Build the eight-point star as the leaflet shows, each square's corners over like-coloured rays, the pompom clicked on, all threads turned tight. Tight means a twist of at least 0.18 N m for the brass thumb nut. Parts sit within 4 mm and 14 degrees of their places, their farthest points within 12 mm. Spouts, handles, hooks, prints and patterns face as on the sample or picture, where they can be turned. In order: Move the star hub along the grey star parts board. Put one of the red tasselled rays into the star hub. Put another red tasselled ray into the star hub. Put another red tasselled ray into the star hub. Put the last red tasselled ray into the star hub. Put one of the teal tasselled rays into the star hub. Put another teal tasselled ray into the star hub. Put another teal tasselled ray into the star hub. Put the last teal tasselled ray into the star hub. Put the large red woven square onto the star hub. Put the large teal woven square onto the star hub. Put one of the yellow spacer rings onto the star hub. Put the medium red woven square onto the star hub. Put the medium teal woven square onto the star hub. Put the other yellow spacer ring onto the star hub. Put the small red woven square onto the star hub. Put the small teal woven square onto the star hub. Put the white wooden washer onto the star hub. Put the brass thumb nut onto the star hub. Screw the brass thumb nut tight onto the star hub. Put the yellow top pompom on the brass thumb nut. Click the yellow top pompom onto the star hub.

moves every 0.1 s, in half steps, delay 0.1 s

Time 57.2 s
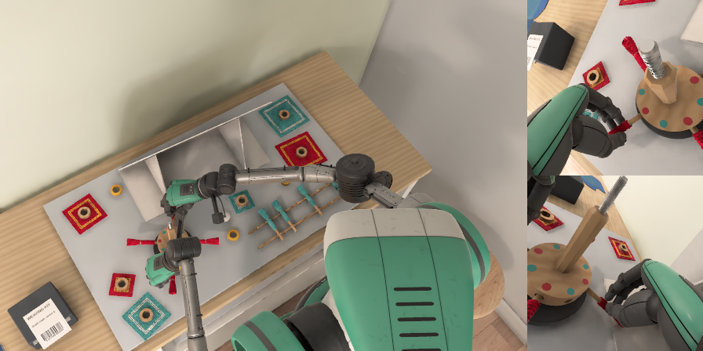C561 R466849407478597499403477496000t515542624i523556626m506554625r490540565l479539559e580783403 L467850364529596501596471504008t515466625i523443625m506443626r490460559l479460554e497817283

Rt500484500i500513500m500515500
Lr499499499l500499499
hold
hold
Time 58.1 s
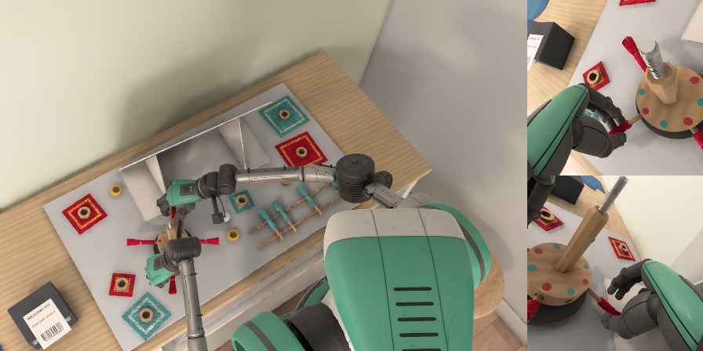C561 R466849407478597499403477496027t515526624i523568625m506568625r490540566l479539560e580783403 L467850364529596502596471504008t515466625i524443625m506443626r490457556l478458551e497817283

R496510501482488498500
R496518499485490500500t500502500m500499500
R499520497492494500500t500506500i500496500m500496500
R501520498
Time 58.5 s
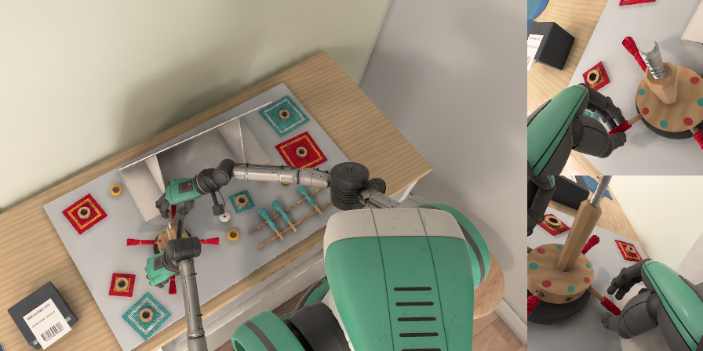C561 R465852407479597487403478491026t515527624i523568625m506567625r490540566l479539560e576785399 L467850364529596501596471504008t515466625i524443625m506443626r490457556l478458551e497817283

R501514498t500505500i500496500m500495500
Rt500504500i500496500m500495500
Rt500504500i500496500m500495500
Rt500504500i500495500m500495500
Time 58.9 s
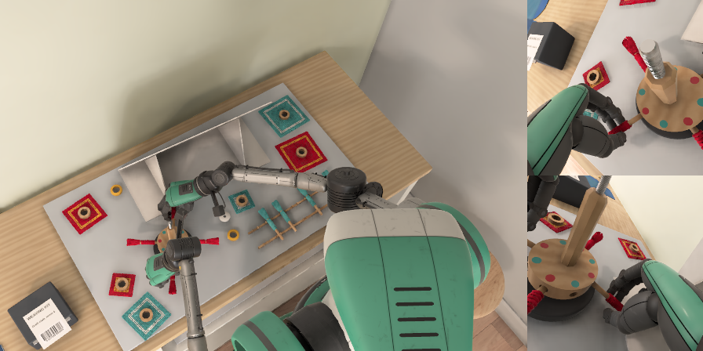C561 R465855407479597486403478491014t515533624i524562625m506561625r490540566l479539560e574787397 L467850364529596502596471504008t515466625i524443625m506443626r490457556l478458551e497817283

Rt500505500i500495500m500495500
Rt500505500i500495500m500495500
Rt499500500i500495500m500501500
Rt500506498i500497499m500497499
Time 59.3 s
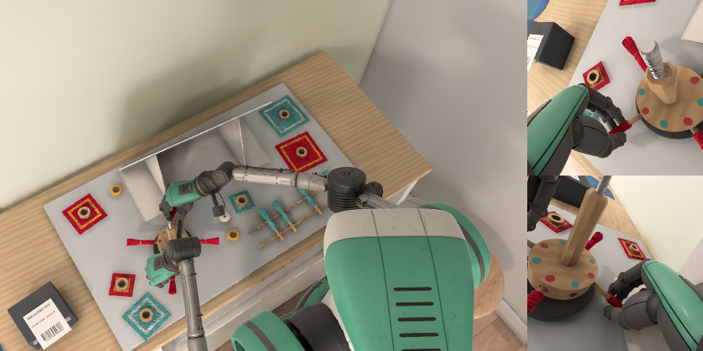C561 R465854407479597486403478491004t515538625i524557626m506556626r490540566l479539560e575787397 L467850364529596502596471504008t515466625i524443625m506443626r490457556l478458551e497817283

Rt501512496i499495498m500495498r500501498l500500498
Rt502518493i498494497m500491496r500500497l501500497
Ri498494497r500500497 Lt501481493m500510495
R500498500502500501500t502516493i498492497m499493496r500500497l501501497 Lt502472489i498513495m500514493
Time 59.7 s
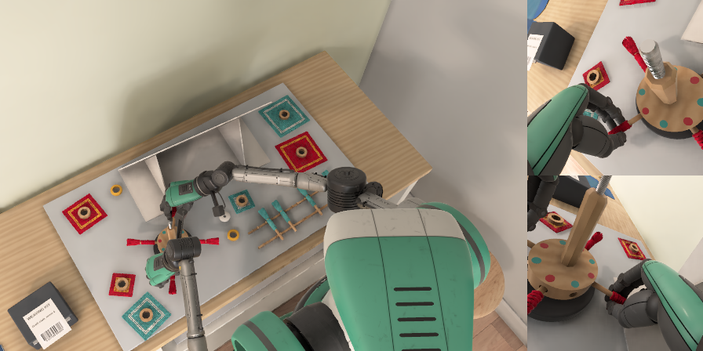C561 R465854407479597486403478491000t516545622i523554624m506552624r490540563l479539558e575787397 L467850364529596501596471504008t515466625i524443625m506443626r490457556l478458551e497817283

R500496500506500502500t501508496i499495498m499496498r500500497 Lt503469486i497514494m499515492
R500494500508500500500t501506498i500496499m500497499r500500497l500500498 Lt503469486i497515494m498516492
R500494500510498501500r500500497l500500498
R500496500510498501500l500500498
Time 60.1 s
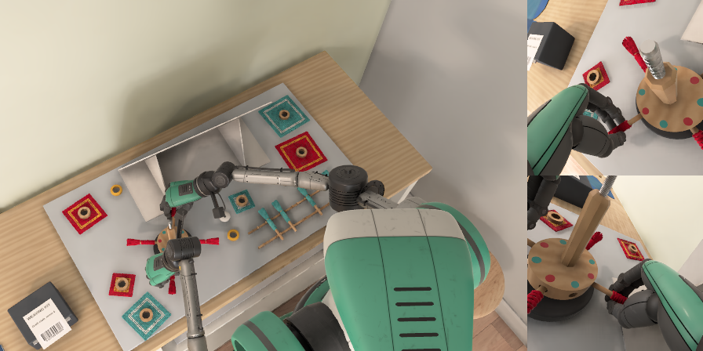C561 R465854407479597490403478490000t516545622i523554625m506552624r490540560l479540555e575786398 L467850364529596502596471504007t514465624i524443625m505443625r490457556l478458551e497817283

R500496500508500500500t501508497i499495498r500501497l500501498
R501496498506500500500m499496498l500501498 L499500502
R500496494 L498500506
R501498490r500501499l500501499 L500498508
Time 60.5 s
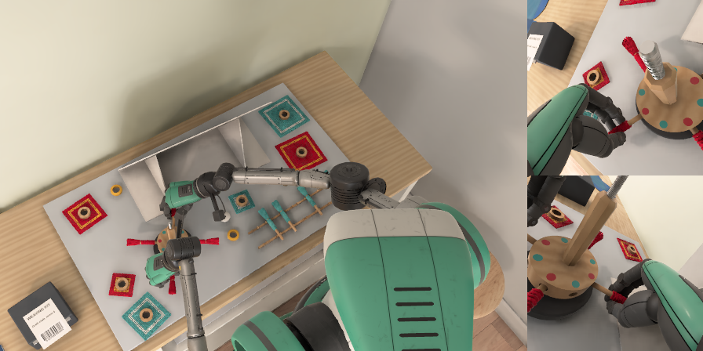C561 R465853407479598495403478488000t516545622i523554624m506552624r490541557l479540552e576785399 L467850364529596501596471505007t514465624i524443625m504443625r490457556l478458551e497817283

R502500488 L501498511
R501500490r499502499 L500498513
R500500492 L500498515
R499500496t501510496i499494498m500496498 L500498515
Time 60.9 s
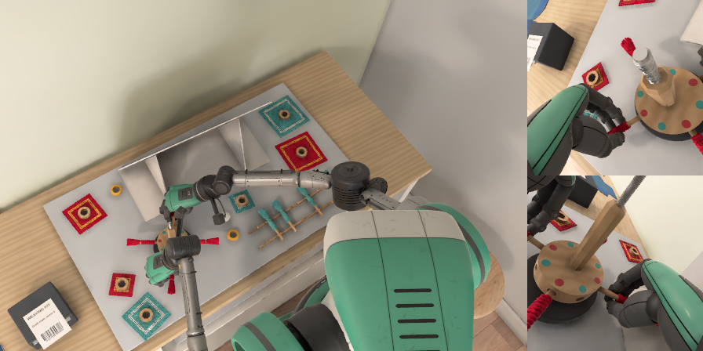C561 R465853405479598495403478488000t516545622i523553624m506552624r490543556l478541551e577785400 L467850365529596501596471505007t512465624i524444625m504443626r490457556l478458551e496817285

Rt501513494i498493497m500494497 L501498511
Rt502516492i498491496m500492496
Rt503519491i498490496m500491495
Rt503521489i497489495m499490494
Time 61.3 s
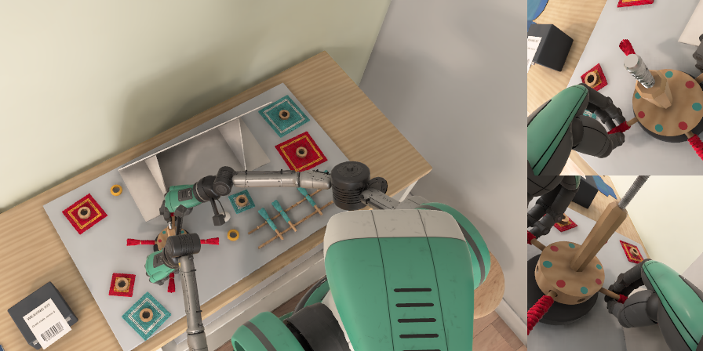C561 R465853404479598495403478488000t516547622i524553624m506551623r490543556l478542551e577785400 L467850366529596501596471505007t512465624i524444625m504443626r490457556l478458551e496817286

Ri497489495 L500500500500500500500t507469486m501517491
Rm498491495
Rt503519489i498489495
Rm500492496
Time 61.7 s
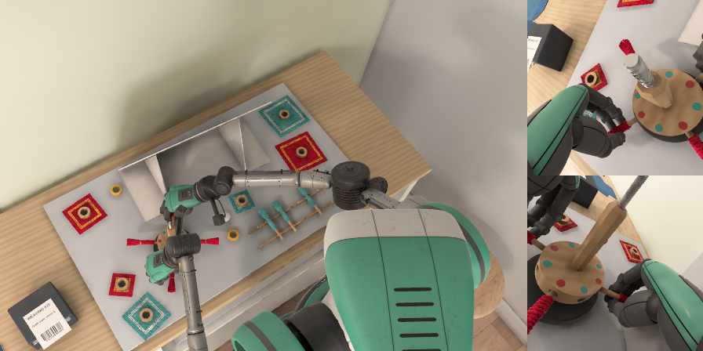C561 R465853404479598495403478488000t515548621i524553624m504549622r490543556l478542551e577785400 L467850366529596501596471505007t513465624i524444625m505443626r490457556l478458551e496817285

Rt502517490i498490496m500494497
Rt502515491i498491496m500496497
Rt501501498i499500499m501505500r500500503l501499502 Li496515493
Rt500483503i500510501m502517504r501497505l501498506
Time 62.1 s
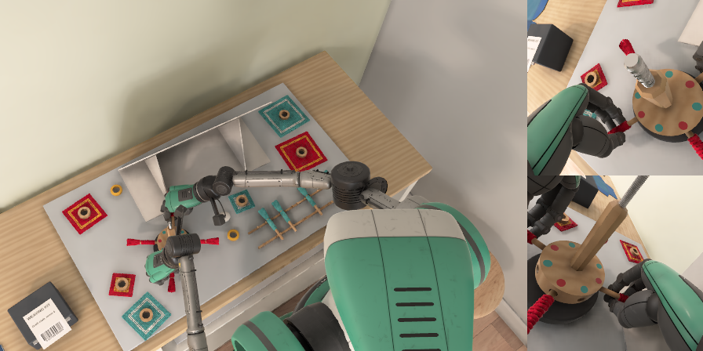C561 R465853404479598495403478488000t515549620i524553624m503546621r490543556l478541551e577785400 L467850366529596501596471505007t513465624i524444625m505443626r490457556l478458551e496817285

Rt499476504i500514501m501519504r500498505l501498507
Rt499479504m500516503r500499503
Ri499506500m501507501r500500502l500500503
Rt500497501r500500502
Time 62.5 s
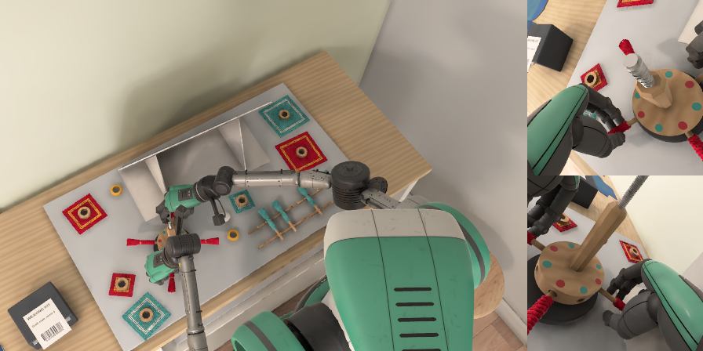C561 R465853404479598495403478488024t515527624i524567625m505566625r490541562l479539558e577785400 L467850366529596501596471505007t513465624i523444625m505443626r490457556l478458551e496817285

Rr500500502l500500501
Rr500500502
Rr500500502
hold
Rr500499501
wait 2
R501496503504500501500
R500488506514500502500
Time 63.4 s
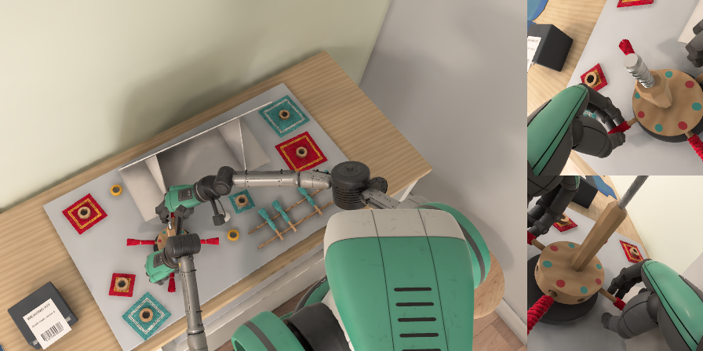C561 R465853404479598495403478488027t515526624i523568625m506568625r490540566l478539559e577785400 L467850366529596501596471505007t513465624i523444625m505443626r490457556l478458551e496817285

R500478508524502503500
R500472508532502504500
R501472509532502504500
R500474508530500505500
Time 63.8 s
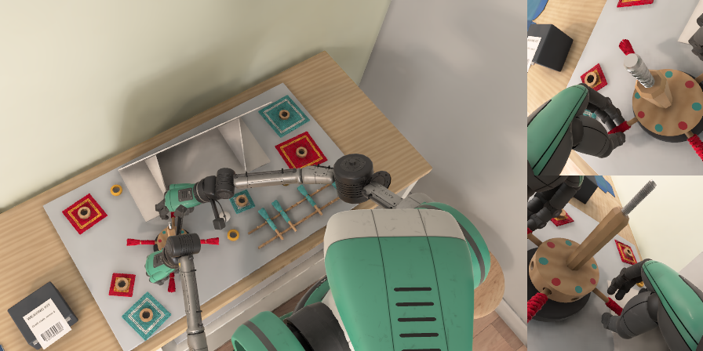C561 R465850406477597509403478485027t515526624i523568625m506568625r490540566l479539559e579782403 L467850366529596501596471505007t513465624i523444625m505443626r490457556l478458551e496817285

R500482508522500505500
R501490504512500502500
hold
hold
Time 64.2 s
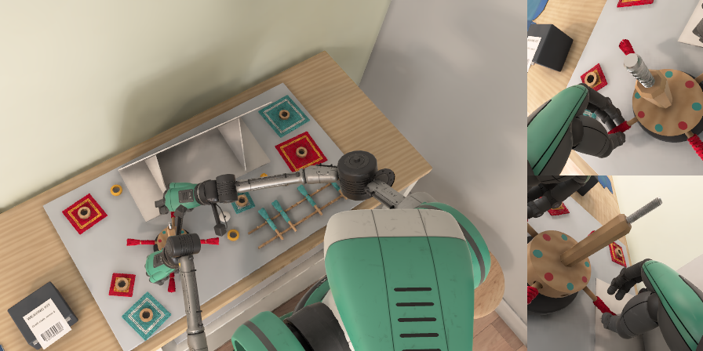C561 R465846408474594524404478482027t515526624i523568625m506568625r490540566l479539559e581782405 L467850366529596501596471505007t513465624i523444625m505443626r490457556l478458551e496817285

hold
R500506500488500498500
R499512502476500497500
R500516506464500495500e485496493
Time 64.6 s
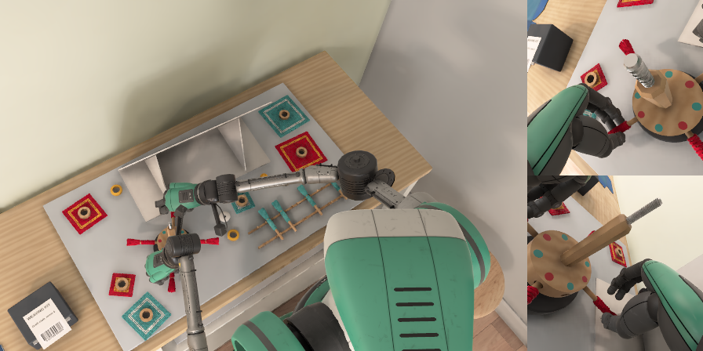C561 R465846408475594522404479483027t515526624i523568625m506568625r490540566l479539559e581781405 L467850366529596501596471505007t513465624i523444625m505443626r490457556l478458551e496817285

R500516506459500496500e486514483
R499516502459500496500
R499514502467498498500
R500508500480498498500
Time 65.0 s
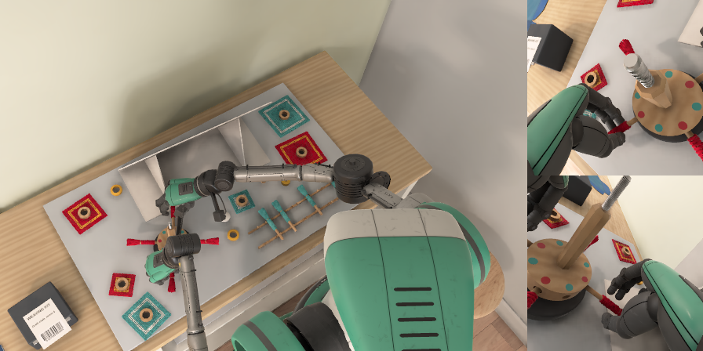C561 R465849408478597500403478488027t515526624i523568625m506568625r490540566l479539559e578783402 L467850366529596501596471505007t513465624i523444625m505443626r490457556l478458551e496817285

R502504501492500500500
R501500498
hold
Rt500503500i500498500m500497500
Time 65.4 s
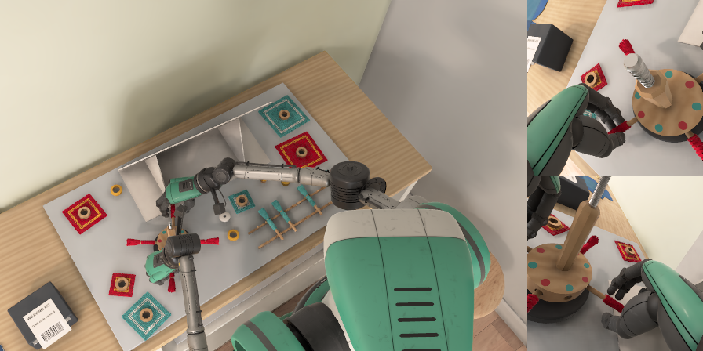C561 R465851408479597488403477490027t515526624i523568625m506568625r490540566l479539559e576785400 L467850366529596501596471505007t513465624i523444625m505443626r490457556l478458551e496817285

R499498504t500505500i500496500m500495500
Rt500505500
R499498504t500505500i500496500m501495500
Rt500505500i500496500m501495500
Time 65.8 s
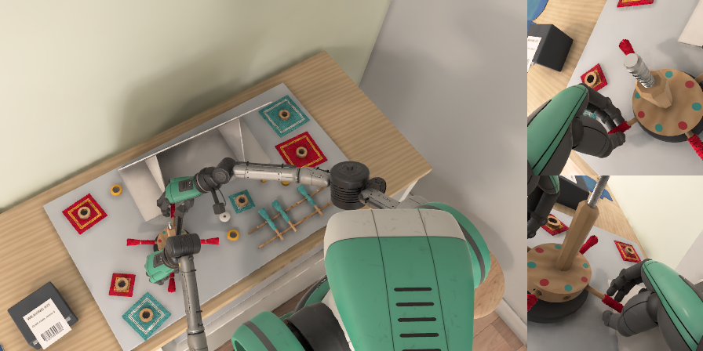C561 R465851408479597488403477490019t515530624i523564625m506563625r490540566l479539559e576785399 L467850366529596501596471505007t513465624i523444625m505443626r490457556l478458551e496817285

Rt500504500i500496500m500495500
Rt500505500i500496500m500494500
Rt500500499i500496500m500499500
Rt500500499i500495500
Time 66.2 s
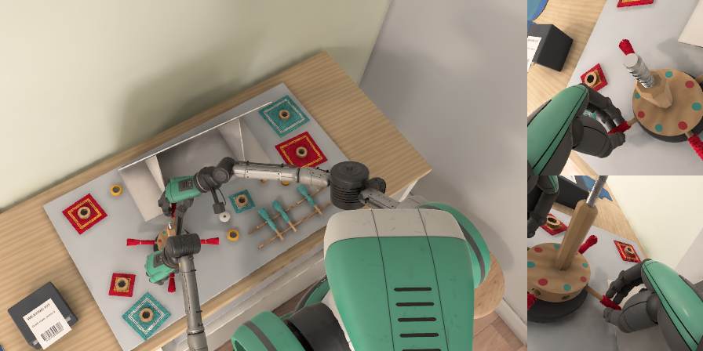C561 R465851408479597488403477490011t515534625i523560625m506559626r490540566l479539559e576785399 L467850366529596501596471505007t513465624i523444625m505443626r490457556l478458551e496817285

Rt500508498i500498499m499496498
Rt501515496i499496498m499492497r500500498l500500497
Rt501514496m500494497l501500498
Rt500503499i500498500m500499499r500500499l501500500
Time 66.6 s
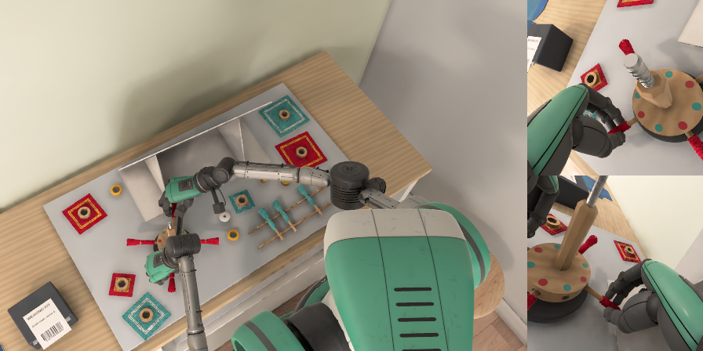C561 R465851408479597488403477490008t515535624i524559625m506557626r490540565l478539559e576785399 L467850366529596501596471505007t513465624i523444625m505443626r490457556l478458551e496817285

Rt500497500i500500501m500501500r500500502l500500502
Rt500496500i500501500m500502500
Rt500496500i500502500m500503500r500500501
Rt500496500i500503500m500504500
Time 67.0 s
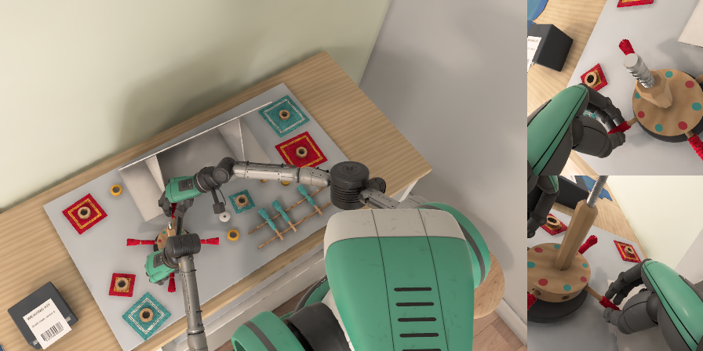C561 R465851408479597488403477490011t515533624i524559626m506558625r490540566l479539559e576785399 L467850366529596501596471505007t513465624i523444625m505443626r490457556l478458551e496817285

Rt500499500i500504500m500504500
hold
Ri500501500m500501500
hold
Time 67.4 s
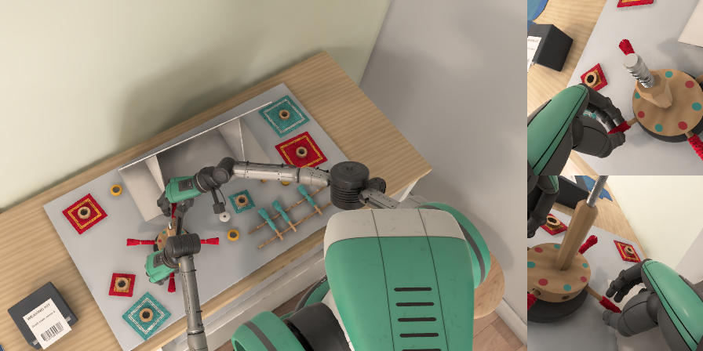C561 R465851408479597488403477490018t515530624i524563626m506563625r490540566l478539559e576785399 L467850366529596501596471505007t513465624i523444625m505443626r490457556l478458551e496817285

hold
R500502500496504499500
R500506500494508500500t500503500i500496500m500497500 Lt507469486i498515494m500517490
R500504500494508500500t500505500i500494500m500495500
Ri500493500m500495500
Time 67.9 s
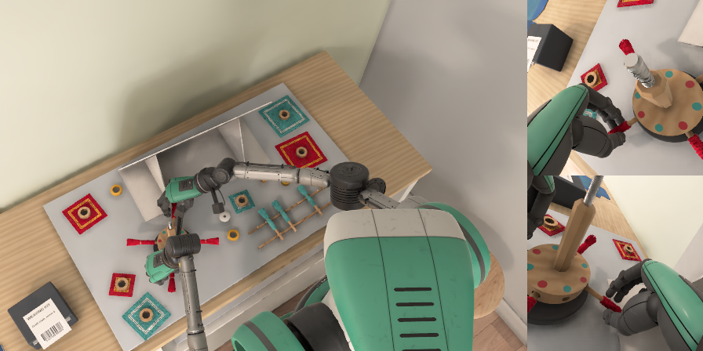C561 R465851408478597486403477494014t515532624i524561626m506562626r490540566l478539559e576785399 L467850366529596501596471505007t514466624i523444625m509444625r490457556l478458551e496817285

Rt500502500i500493499m500494500
Rt500499500i500498499m500494500
Rt501507498i499495498m500498498
Rt501516495i498493497m499497497r500500498l501500498
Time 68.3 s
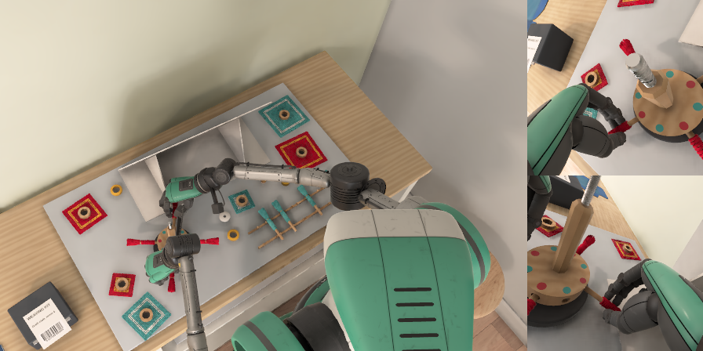C561 R465851408478597486403477495010t515531625i524557626m507556626r490540566l478539559e576785399 L467850366529596501596471505007t514466625i524444625m510444625r490457556l478458551e496817285

Rt502521493i498491497m499495496r500500497
Rr500500497l501501497
Rt502517494i498490497m500493497r500500497
Rr500500497l500500498 Lt507468486i497514494
Rr500500497l500500498
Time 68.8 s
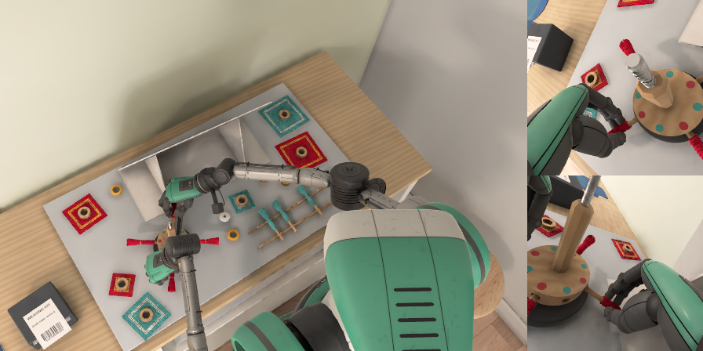C561 R465851408478597486403477495007t515535624i524557626m506557625r490540562l479540556e576785399 L467850366529596501596471505007t514466625i524444625m510444625r490457556l478458551e496817285

hold
Rr500501497l500501498
hold
Rr500501498l500501498 Lt508468485m495518490
hold
R500500500502500501500t502518494i498489496r499501498l500501498 Lt508470486i498513494m496517490
R500498500508500500500t502519493i498488495m499492496 Lt508472488i498512495m497516491
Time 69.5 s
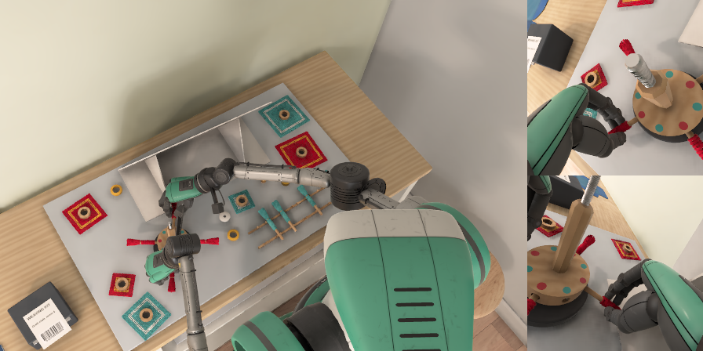C561 R465851408478597486403477495007t515535624i524557626m507557625r490541558l478541552e576785399 L467850366529596501596471505007t514466625i523444625m508444625r490457556l478458551e496817285

R502494501513502500500r500501499 Lt508474489i498511496m498514492
R503490499516504501500r500502499 Lt508475490i497509496m502512494
R503490499518504502500 L499500502t507475491m503510495
R501492498519502500500 Lt506476491i498509497
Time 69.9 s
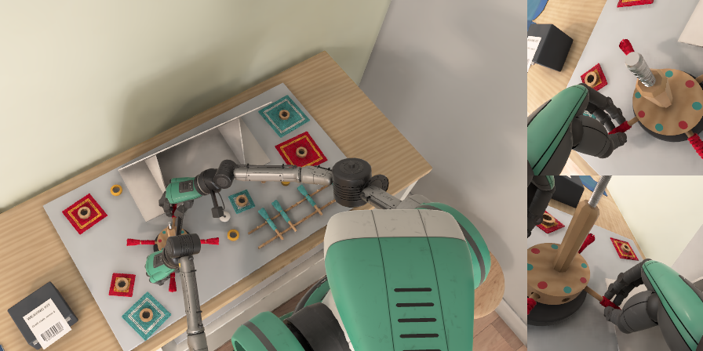C561 R465851408478597492403478495007t515535624i524557626m506557625r490542556l478542551e578783402 L467850366529596501596471504007t515466625i524444625m503445625r490457556l478458551e496817285

R501492498516502501500e502476515 Lm500511494
R501494498510502501500 Lt505477492
R501498498 Lm500511495
R501500496 Li498508497
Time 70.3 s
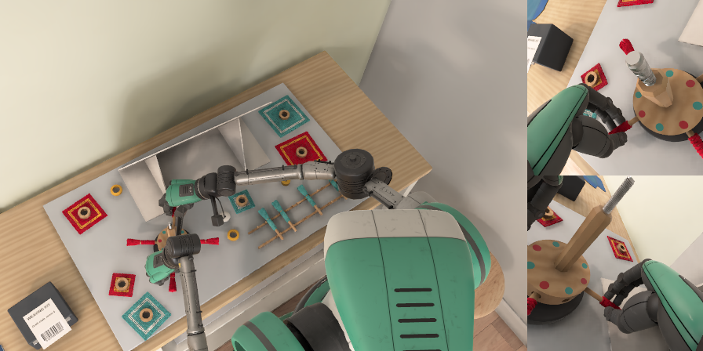C561 R466849408477597505403478494007t515535624i524557626m506557625r490543556l478542551e579779405 L467850366529596501596471505008t516467625i524444625m505444625r490457556l478458551e496817285

R500500494
hold
R500500494m500495498
hold
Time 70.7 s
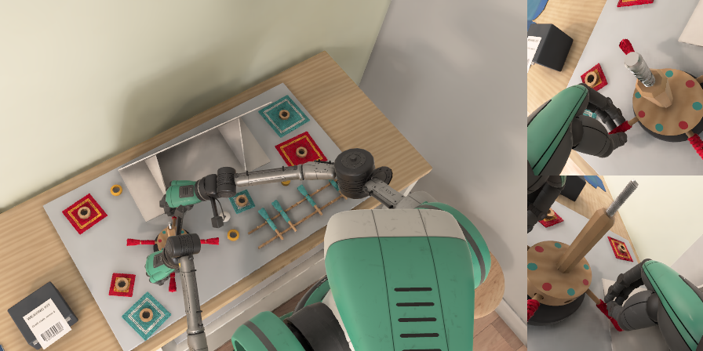C561 R466849407477597505403478494000t515545621i523552624m506552622r490543556l478542551e579779405 L467850366529596501596471505008t515467625i524444625m505444625r490457556l478458551e496817285

Rt500493504i500502502m500503503r500497511l501497509
Rt500496504i500499502m500500503
Rt500498502i500498501m500499502
Rt500502500i500497499m500499500r500500502 L500500500t504478492m500510495
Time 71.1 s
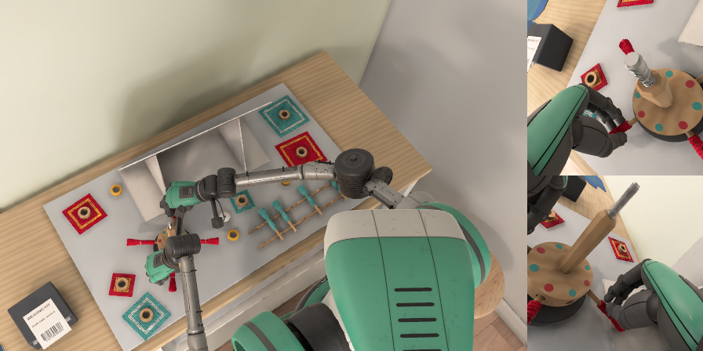C561 R466849407477597505403478494000t515540624i524553626m506553625r490540564l479539558e579779405 L467850366529596501596471505008t515467625i524444625m505444625r490457556l478458551e496817285

Rt501512496i499493497m500495497r500501498l500500499
Rt502519493i498491496m499492496r500500497l501500497
Rt502520492i497490496m499491496r500500497
Rt502518492i497491496r500500497l501500497
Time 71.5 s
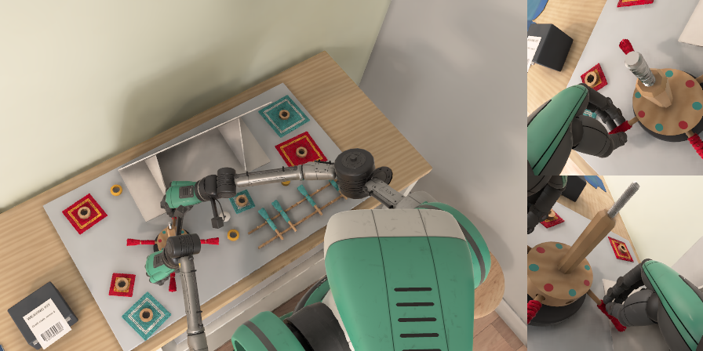C561 R466849407477597505403478494000t515544624i524550625m506551624r490540564l479539558e579779405 L467850366529596501596471505008t515467625i524444625m505444625r490457556l478458551e496817285

hold
Rt502512494i498494497m500496497
Rt500498498i501506500m500506499r500500502l500500501
Rt500485501i501513501m501515501r500501503l500500502
Rt499482502i500515502m501516502r500501503 Lt503478492
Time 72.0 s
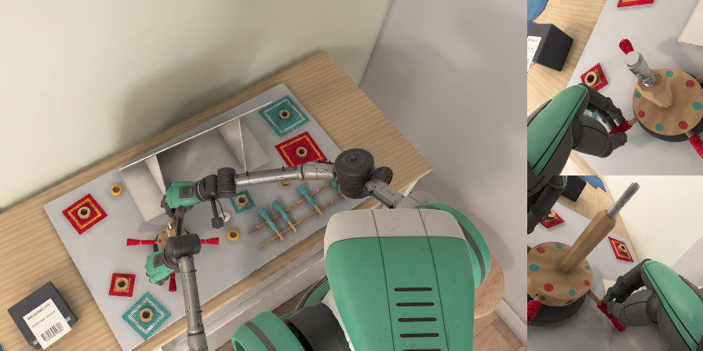C561 R466849407477597505403478494000t515544623i524551625m505551624r490540562l479539556e579779405 L467850366529596501596471505008t515467625i524444625m505444625r490457556l478458551e496817285

Ri500512501r500500502l500500502
Rt500493500m500504500r500500502l500500502
Rt501498500i499501499r500499501
Rt501500500
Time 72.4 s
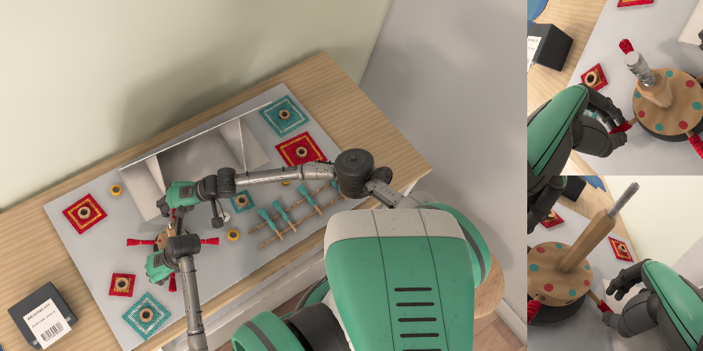C561 R466849407477597505403478494024t514527624i525567626m506567626r490541565l479539559e579779405 L467850366529596501596471505008t515467625i524444625m505444625r490457556l478458551e496817285

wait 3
Lt502478492
R503502503491500501500
R505504506477500505500
R506508508468500507500
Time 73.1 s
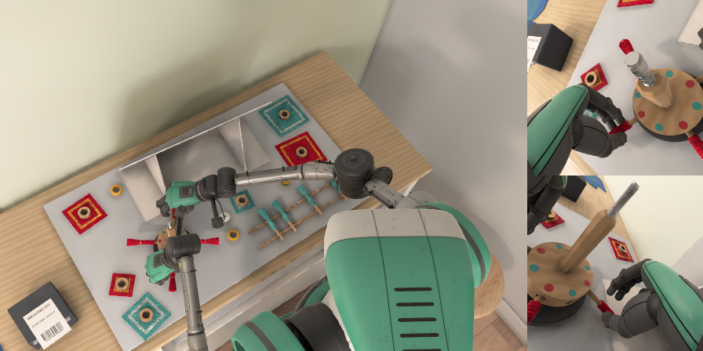C561 R466849407477597503403477495024t515527624i524566626m506567625r490540566l479539559e579779405 L467850366529596501596471505008t515466625i524444625m505444625r490457556l478458551e496817285

R506512506466500508500
R502518501475500507500
R497522497
R495516496
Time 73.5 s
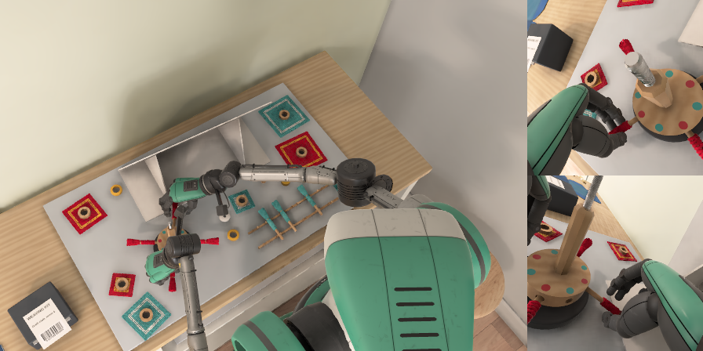C561 R467851408472595483404472500024t515527624i524566626m506567625r490540566l479539559e580786401 L467850366529596501596471505008t515466625i524444625m505444625r490457556l478458551e496817285

hold
hold
hold
R499498502t500504500i500496500m500496500
R499498504t500505500i500495500m500495500
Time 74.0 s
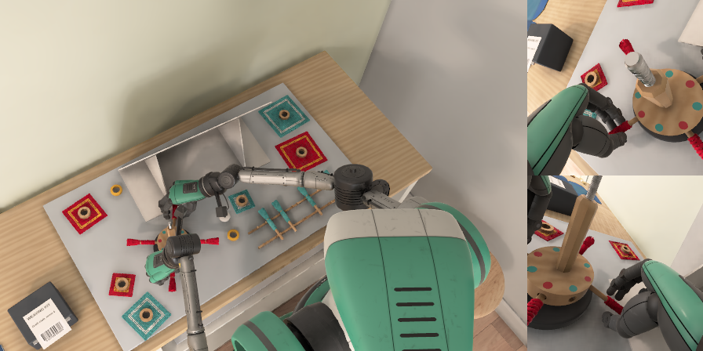C561 R466853407472594482404471500024t515527624i524566626m506567625r490540566l479539559e579788399 L467850366529596501596471505008t515466625i524444625m505444625r490457556l478458551e496817285

R499498504t500505500i500494500m500495500 Lt501478492
Rt500504500i500494500m500495500
Rt500504500i500494500m500495500
R500500500t500504500m500495500
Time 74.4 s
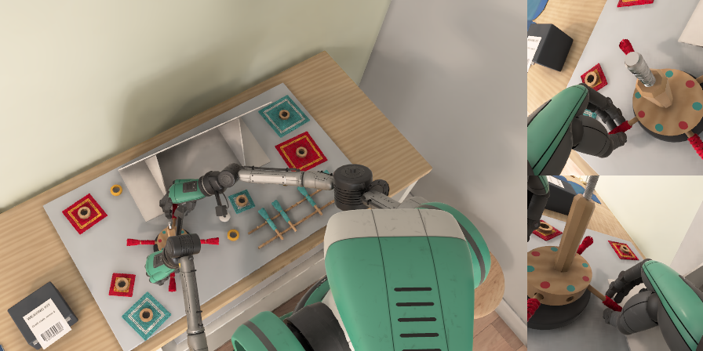C561 R466853408472594482404471500013t515533624i524560626m506561625r490540566l479539559e579788399 L467850366529596501596471505008t515466625i524444625m505444625r490457556l478458551e496817285

Rt500499500i500499499m500497500
Rt500507498i499495498m500498498
Rt501514495i498492497m500495497r500500497l500500498
Rt502520493i498490497m500494496l501500497
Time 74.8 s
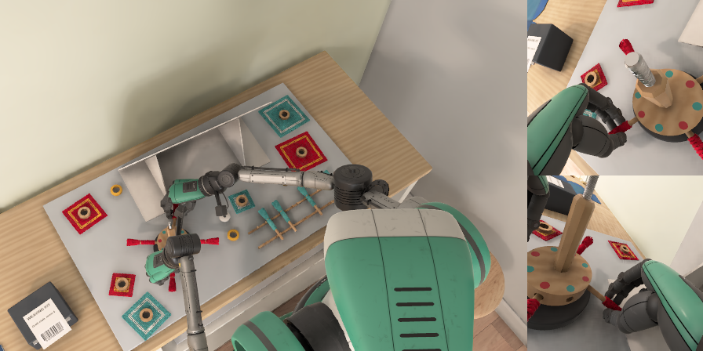C561 R466853408472594482404471500010t515533625i524558626m506558625r490540566l479539559e579788399 L467850366529596501596471505008t515466625i524444625m505444625r490457556l478458551e496817285

Rt502518494m500493497r500500497
Rr500500497l501501497
Rr500500497
R500496500506500502500r500500497l500500498
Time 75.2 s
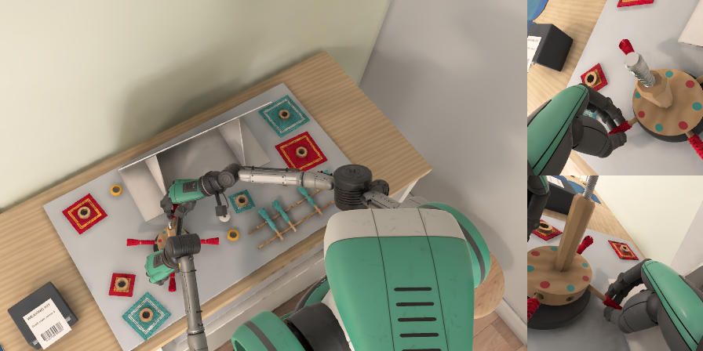C561 R466853408472594482404471500007t515535624i524557626m507558625r490540561l479540555e579788399 L467850366529596501596471505008t515466625i524444625m505444625r490457556l478458551e496817285

R500492500512500502500r500500497l500500498
R500490500516500501500
R498490499518498502500
R498490499519498500500r499501498l500501498
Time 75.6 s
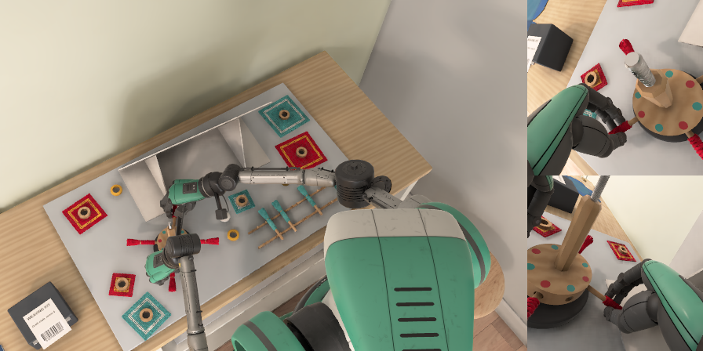C561 R466852408471595490404471498008t515535624i524557626m507558625r491540558l479540553e580786401 L467850366529596501596471505008t515466625i524444625m505444625r490457556l478458551e496817285

R500490500519500500500e500466521
R500490500518500502500e498468518
R500492500514498502500r500502499l500501499e498476512
R501494498508498500500
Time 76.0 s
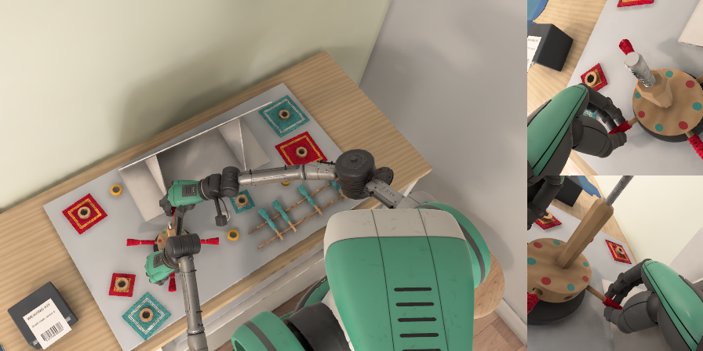C561 R465850408471596503405471493007t515535624i524557626m507558625r490541557l479541551e580780405 L467850366529596501596471505008t515466625i524444625m505444625r490457556l478458551e496817285

hold
hold
hold
R498500499t504526489i497486494m499488494l500500501 Lt502468485i497513494m500514492
R498502499t505537481i496480491m498482491 L500498500t504460479i496517492m499518490
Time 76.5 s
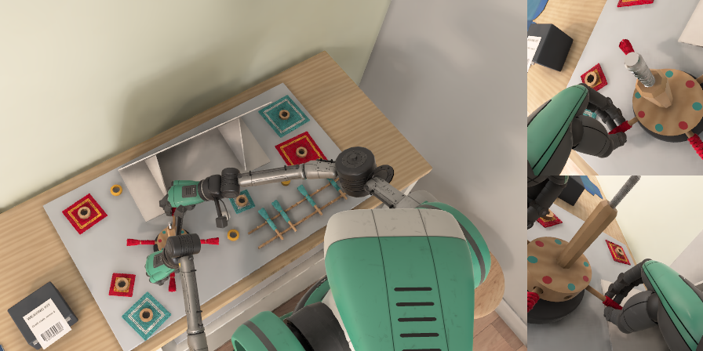C561 R466850408471595505405471492007t515535624i524557626m507558625r490542556l478542551e580779406 L467851366529596501596471505008t515466625i524444625m505444625r490457556l478458551e496817285

Rt506537480m498482490r500501500 Li497518492
R501500498t506538480i494480491m497481490 Lt505460479i498519491m497520489
R502498494i491481491l500500499
R502498494t503521488i494487494m500490495 L503498503i492516493
